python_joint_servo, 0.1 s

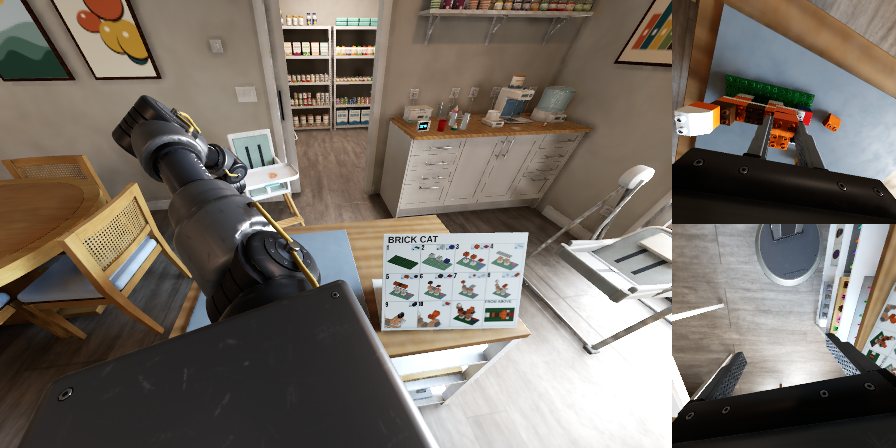R joints 126 22 -93 132 -74 32 -156, 365 -130 369, 0 0 -100, 0 100 0, 110. L joints 52 118 -105 81 -42 23 -31, 20 795 133, 0 0 -100, 100 -4 0, 31. Torso joints 804. Base. Head 67 39. Camera 84 78 691, 30 72 -63, 92 -39 0
right.servo_j([2.201, 0.387, -1.618, 2.312, -1.293, 0.555, -2.722])
right.gripper.move(0.110)
left.servo_j([0.903, 2.066, -1.836, 1.422, -0.729, 0.410, -0.548])
left.gripper.move(0.031)
torso.move(0.804)
base.move(0.000, 0.000, 0.000)
head.move(1.171, 0.679)

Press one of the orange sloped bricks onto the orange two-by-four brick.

right.servo_j([2.202, 0.381, -1.617, 2.308, -1.293, 0.557, -2.720])
left.servo_j([0.920, 2.048, -1.869, 1.407, -0.713, 0.410, -0.545])
left.gripper.move(0.000)
